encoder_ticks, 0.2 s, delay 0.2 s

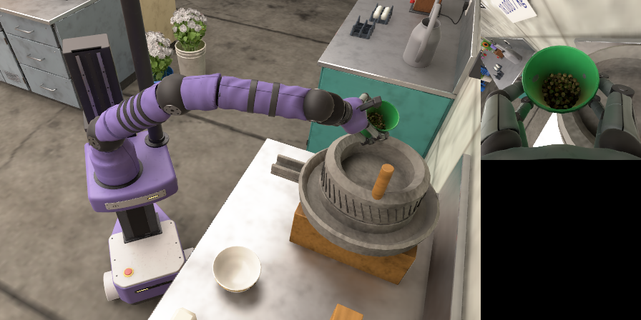R joints -41 46 27 51 29 44 62, 398 704 391, -14 85 -50, 88 -13 -45, 69, tips 18 -42 146, 18 43 146, -18 39 147, -18 -40 146. Torso joints 515. Camera 1016 97 1018, -67 24 -70, 33 94 1
1578,2567,2355,2626,2380,2553,2754,69,18,-42,146,18,43,146,-18,39,147,-18,-40,146,515

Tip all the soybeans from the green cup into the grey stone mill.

1579,2567,2356,2627,2381,2552,2753,54,18,-31,145,18,25,144,-18,21,144,-18,-22,143,515
